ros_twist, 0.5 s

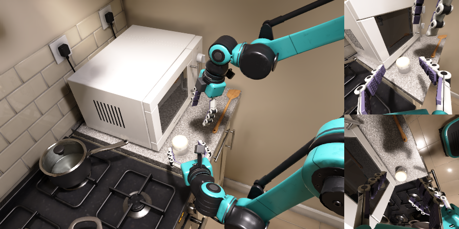R 687 -213 185, 24 5 -97, -74 66 -15, 82. L 693 -94 120, 60 -73 -34, -77 -64 2, 92. Camera 442 403 827, 36 -62 -70, -90 -44 -7

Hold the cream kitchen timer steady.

right_twist: {linear: {x: 0.018, y: 0.003, z: -0.034}, angular: {x: -0.09, y: 0.05, z: 0.02}}
right_gripper: {position: 0.082}
left_twist: {linear: {x: 0.014, y: -0.016, z: -0.044}, angular: {x: 0.01, y: -0.02, z: 0.00}}
left_gripper: {position: 0.092}
